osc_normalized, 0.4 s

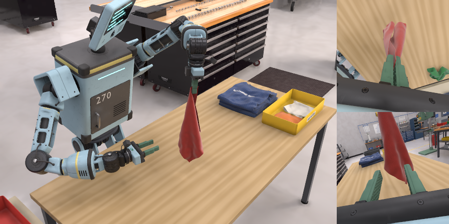R 437 -63 204, 32 94 5, 95 -32 -2, 44. L 508 144 425, -2 -6 -100, 77 -64 2, 2. Base. Camera 1349 -973 1138, -57 64 -51, 75 66 -2

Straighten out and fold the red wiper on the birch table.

[0.024, 0.013, 0.006, 0.014, -0.001, -0.014, 0.20, -0.002, 0.012, 0.003, 0.020, -0.021, -0.419, 1.00, 0.000, 0.000, 0.000]
